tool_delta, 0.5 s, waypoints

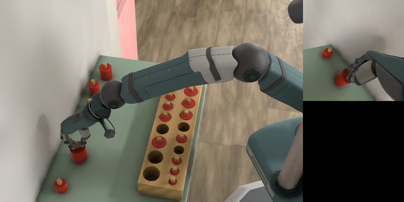R -241 990 708, -8 100 0, -100 -8 -2, 6, tips 15 35 124, 24 55 125, 7 56 125. Base. Camera 1062, -1 75 66, 100 2 0

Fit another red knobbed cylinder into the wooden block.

R530437452500501495494t501512496i499494498m499494497 B500500500
